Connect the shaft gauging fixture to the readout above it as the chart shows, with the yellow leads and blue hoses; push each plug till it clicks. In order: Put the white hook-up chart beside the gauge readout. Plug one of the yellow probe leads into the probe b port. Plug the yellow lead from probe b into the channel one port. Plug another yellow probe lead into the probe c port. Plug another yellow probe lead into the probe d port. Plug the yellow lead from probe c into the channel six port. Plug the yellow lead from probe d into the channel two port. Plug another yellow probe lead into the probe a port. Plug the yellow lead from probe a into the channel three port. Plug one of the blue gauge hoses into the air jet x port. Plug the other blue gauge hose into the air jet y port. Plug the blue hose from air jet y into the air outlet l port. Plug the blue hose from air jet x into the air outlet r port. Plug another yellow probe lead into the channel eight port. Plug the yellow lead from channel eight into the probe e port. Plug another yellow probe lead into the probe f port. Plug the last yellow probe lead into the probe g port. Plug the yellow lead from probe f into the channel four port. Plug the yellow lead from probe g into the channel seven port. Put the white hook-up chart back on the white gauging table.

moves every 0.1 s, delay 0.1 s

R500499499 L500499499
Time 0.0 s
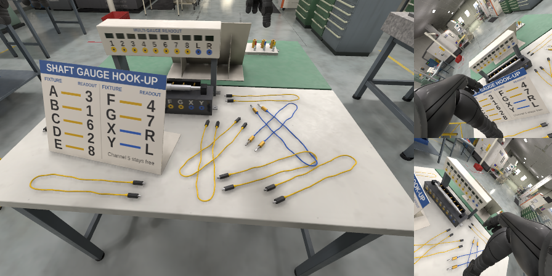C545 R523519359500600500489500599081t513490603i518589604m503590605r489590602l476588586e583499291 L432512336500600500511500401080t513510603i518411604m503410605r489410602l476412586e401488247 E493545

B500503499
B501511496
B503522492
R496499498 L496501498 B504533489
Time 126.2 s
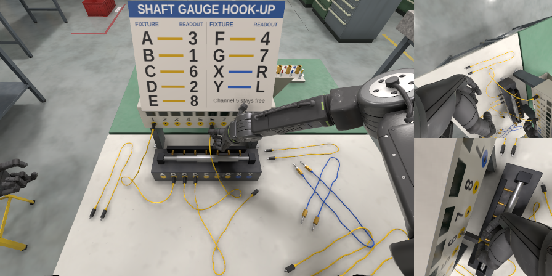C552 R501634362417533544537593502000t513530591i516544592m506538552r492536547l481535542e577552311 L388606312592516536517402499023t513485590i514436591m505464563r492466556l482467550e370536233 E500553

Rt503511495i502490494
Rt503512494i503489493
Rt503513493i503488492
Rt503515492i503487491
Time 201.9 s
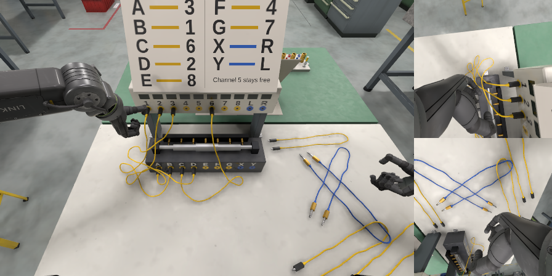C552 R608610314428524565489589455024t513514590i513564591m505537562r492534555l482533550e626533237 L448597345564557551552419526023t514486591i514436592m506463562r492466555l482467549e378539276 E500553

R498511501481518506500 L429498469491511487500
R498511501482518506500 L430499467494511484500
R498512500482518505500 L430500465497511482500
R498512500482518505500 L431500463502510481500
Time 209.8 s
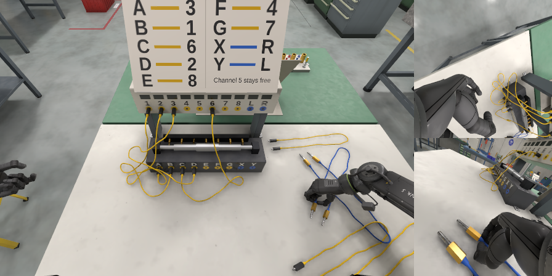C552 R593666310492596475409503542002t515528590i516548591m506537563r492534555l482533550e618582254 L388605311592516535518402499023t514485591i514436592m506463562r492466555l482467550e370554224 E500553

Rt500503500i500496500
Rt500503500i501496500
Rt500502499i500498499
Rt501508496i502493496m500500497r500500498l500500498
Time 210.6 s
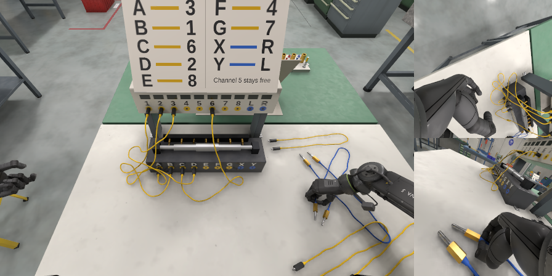C552 R593666310492596475409503542000t514531590i516545591m506537559r492534553l483533548e618582254 L388605311592516535518402499023t514485591i514436592m506463562r492466555l482467550e370554224 E500553

Rm500500497r500500498l500500498
Rt501507497i501493497m500500497r500500498l500500498
Ri501494497r500500498
Rt501508496i501493496m500500498r500500498l500500498
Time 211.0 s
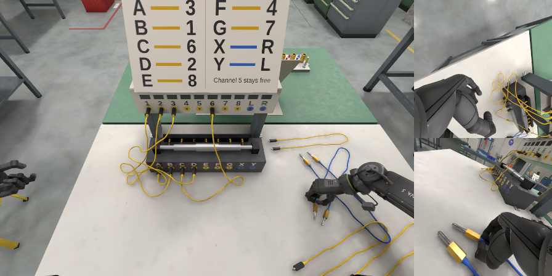C552 R593666310492596475409503542000t514531590i516545591m506537555r492534550l482533545e618582254 L388605311592516535518402499023t514485591i514436592m506463562r492466555l482467550e370554224 E500553

R500499499t502510496i502491495m500500498r500500498
R500493499t501508496i501493496m500500498r500500498l500501498
R500486499t501506497i501494497
R501480499m500501499r499501499
R501478499l500501499
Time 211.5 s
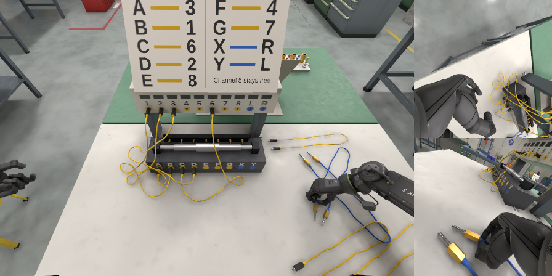C552 R593664310492596475409503542000t514531590i516545592m506537553r492534548l482534543e619579253 L388605311592516535518402499023t514485591i514436592m506463562r492466555l482467550e370554224 E500553

R500483499
hold
Rr500501499
hold
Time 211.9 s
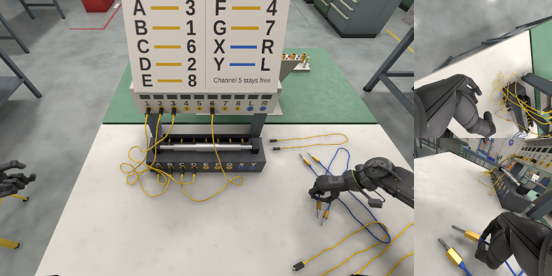C552 R593659310492597475409503542000t514530590i516545592m506538553r491535548l482535543e620577252 L388605311592516535518402499023t514485591i514436592m506463562r492466555l482467550e370554224 E500553

hold
R501499499
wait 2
R500486499
R499474499500498499500
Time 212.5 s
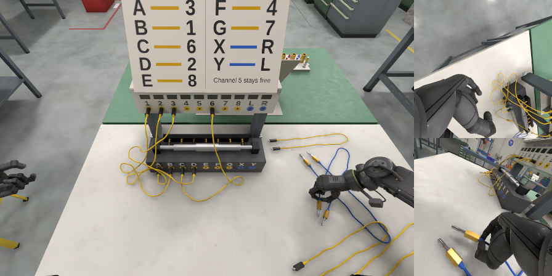C552 R593659310492596475409503542000t514530590i516545592m506538553r491536547l482535542e621576252 L388605311592516535518402499023t514485591i514436592m506463562r492466555l482467550e370554224 E500553

R497463499500493498500
R495460498500487496500t501507497
R493462498501482494500t502509496i502492495
R491466497502478493500t502510495i502491494
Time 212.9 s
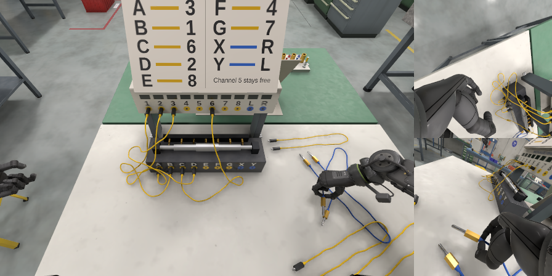C552 R592648310497597475406506535000t514530590i516545592m506538553r491536547l482535542e623569252 L388605311592516535518402499023t514485591i514436592m506463562r492466555l482467550e370554224 E500553

R489470497504476492500t502511494i502490493
R488473496505475492500t502512494i503489493
R486476495506475492500t502511494i502490494
R485478494507476493500t501507497i501494497r500501500
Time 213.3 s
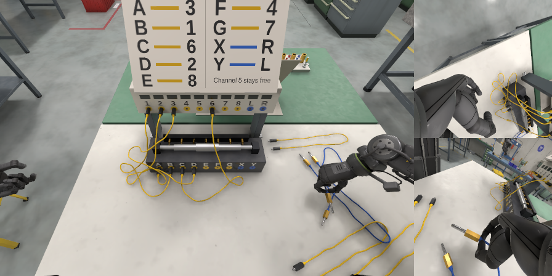C552 R589639310511597480401513510000t514531590i516544591m506538553r491536547l482535542e624566252 L388605311592516535518402499023t514485591i514436592m506463562r492466555l482467550e370554224 E500553

R484480494508476493500t501506497
R483482494509476494500
R483483494509476495500t501506497
R482485494510476496500
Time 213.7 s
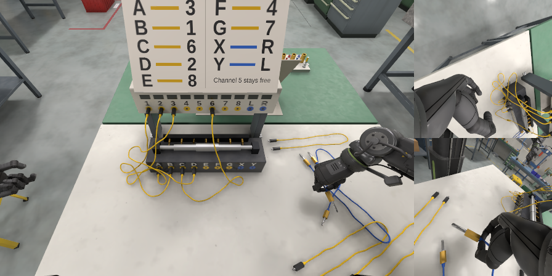C552 R584633308522597493403521486000t514531590i516545592m506538553r492537547l482535542e624564253 L388605311592516535518402499023t514485591i514436592m506463562r492466555l482467550e370554224 E500553

R481486493510475497500
R480487493510475497500
R479488493510475498500
R479489493510476498500
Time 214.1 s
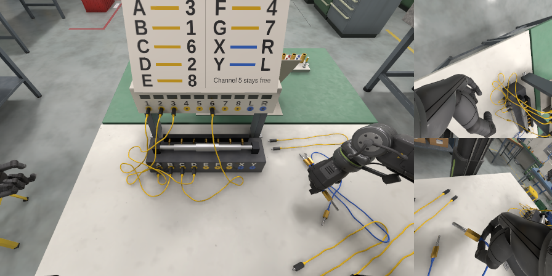C552 R578628307526596511411528463000t514531590i516545592m506538553r492537547l482535542e625564253 L388605311592516535518402499023t514485591i514436592m506463562r492466555l482467550e370554224 E500553

R478491492510476499500
R478492493510476499500
R477493493510475500500e499499506
R477494493509475500500t501507497i501493496e498500508
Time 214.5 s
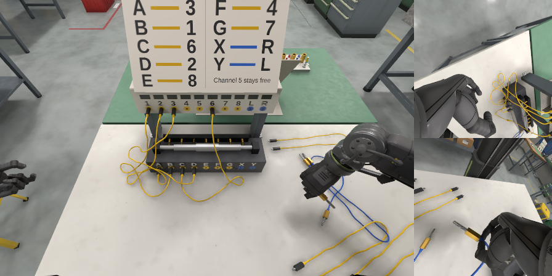C552 R571625306522593528424535445000t514531590i516545592m506538553r492537547l482535542e624564254 L388605311592516535518402499023t514485591i514436592m506463562r492466555l482467550e370554224 E500553

R477495494509475500500e498499510
R477497494508475500500t501509496i501492496e497502511
R476498494508474500500t502510495i502491495e496502513
R476499494508474500500t502511494i502490493e495501515
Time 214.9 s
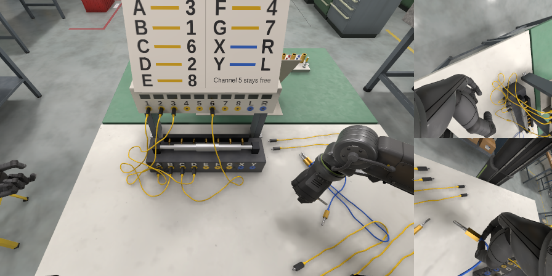C552 R564624305513590541442541430000t514531590i516545592m506538553r492537547l482535542e623564257 L388605311592516535518402499023t514485591i514436592m506463562r492466555l482467550e371554224 E500553

R476500494508474499500t502513493i503488492e495500517
R476501495507474499500t502514492i503487491e494501519
R476502496507474499500e493500521
R477503497507475498500e492500522
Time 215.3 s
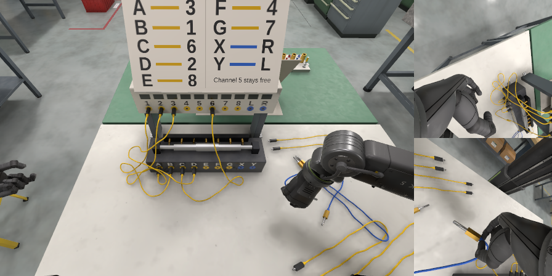C552 R555624304501586551464548420000t514531590i516544591m506538553r492537547l482535542e622565263 L388605311592516535518402499023t514485591i514436592m506463562r492466555l482467550e371554224 E500553

R477504497508475498500i503488492e491499523
R478505497508475498500e490497524
R479507498509475498500e488496525
R480508499509475497500e488495526
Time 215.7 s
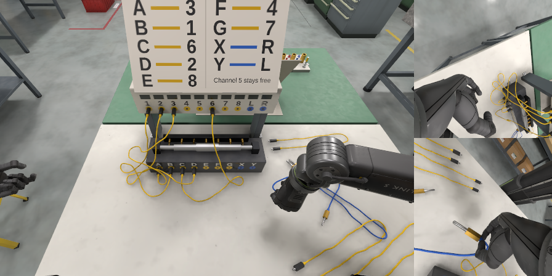C552 R548625303488582556488555418000t514531590i516544591m506538553r492537547l482535542e619564270 L388605311592516535518402499023t514485591i514436592m506463562r492466555l482467550e371554224 E500553

R481509499509475497500e488497524
R481511500509475498500e489501520
R482512501510475498500t502511494i502489493e489506516
R483513502510475499500t502510495i502490494e491508512
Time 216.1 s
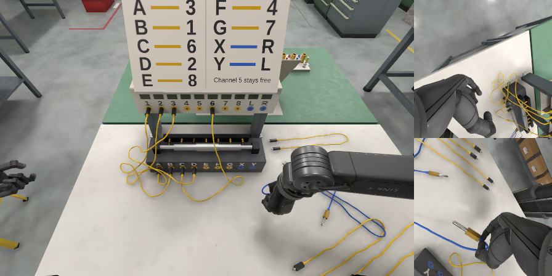C552 R541628304474576559512563423000t514531590i516544591m506538553r492537547l482535542e615564277 L388605311592516535518402499023t514485591i514436592m506463562r492466555l482467550e371554224 E500553

R485514503511475500500t502511494i502489493e491508509
R486515503511475500500t502513493i502488492
R487516505511475501500i502487492
R488517506510475502500
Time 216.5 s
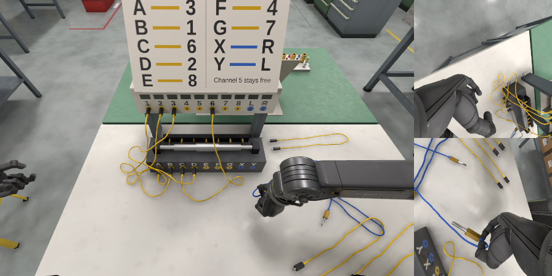C552 R535633305459570559531571437000t514531590i516544591m506538553r492537547l482535542e613567280 L388605311592516535518402499023t514485591i514436592m506463562r492466555l482467550e371554224 E500553

R490519508510475503500
R491521510510475504500
R493523511509475505500
R494525513508475505500
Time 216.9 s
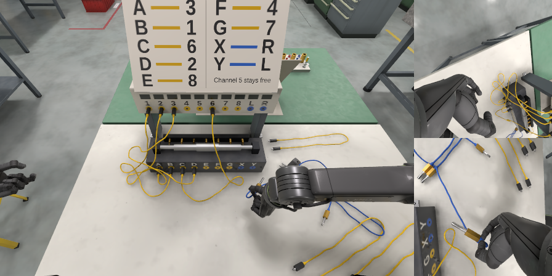C552 R531639308441562552544578456000t514531590i516544592m506538553r492537547l482535542e612569280 L388605311592516535518402499023t514485591i514436592m506463562r492466555l482467550e371554224 E500553

R496529517507476506500
R497533521505477506500
R498535523504482505500
R500534522502488504500
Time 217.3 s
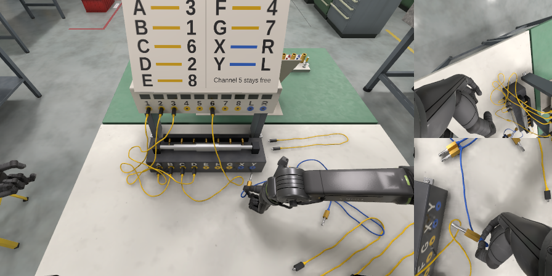C552 R528648313426555538548583473000t514531590i516544592m506538553r492537547l482535542e610571281 L388605311592516535518402499023t514485591i514436592m506463562r492466555l482467550e371554224 E500553

R501524516
hold
hold
R501501500t502512494i502489493
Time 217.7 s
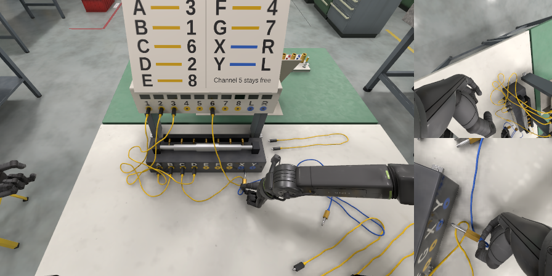C552 R528655318422553533548585478000t514531590i516544592m506538553r492537547l482535542e608573283 L388605311592516535518402500023t514485591i514436592m506463562r492466555l482467550e371554223 E500553

Rt501508497i501493496
Rt501506497i501494496
hold
hold
